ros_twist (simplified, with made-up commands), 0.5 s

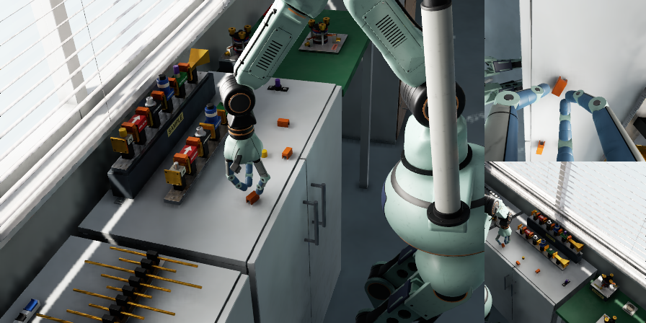R 373 186 44, -1 0 -100, 94 -35 -1, 19, tips 0 -36 147, 8 4 147, -7 4 147. Base. Camera -125 1326 1002, 33 -74 -58, -93 -35 -9

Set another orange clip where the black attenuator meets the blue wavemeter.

twist: {linear: {x: 0.001, y: 0.000, z: -0.022}, angular: {x: -0.01, y: -0.01, z: 0.04}}
gripper: {position: 0.011}
thumb: {thumb_x: 0.000, thumb_y: 0.010, thumb_z: 0.000}
index: {index_x: -0.007, index_y: -0.005, index_z: -0.001}
middle: {middle_x: 0.007, middle_y: -0.004, middle_z: 0.000}
cmd_vel: {linear: {x: 0.000, y: 0.000}, angular: {z: 0.000}}
